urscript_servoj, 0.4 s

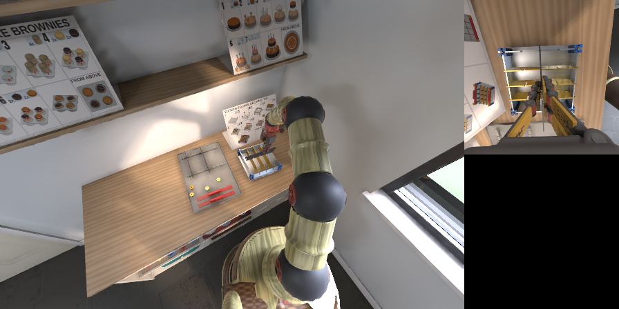R joints 8 39 33 70 1 39 -115, 687 -92 948, -1 1 -100, -96 -27 1, 2. Torso joints 386. Base. Camera 54 181 1866, 56 -5 -83, -9 -100 0
servoj([0.1429, 0.6737, 0.5705, 1.2132, 0.0167, 0.6880, -2.0048])
rq_move(251)
set_torso([0.386])
set_base([0.000, 0.000, 0.0000])

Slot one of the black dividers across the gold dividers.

servoj([0.1394, 0.6866, 0.5779, 1.2082, 0.0069, 0.6647, -1.9947])
rq_move(255)
set_base([0.000, 0.000, -0.0003])
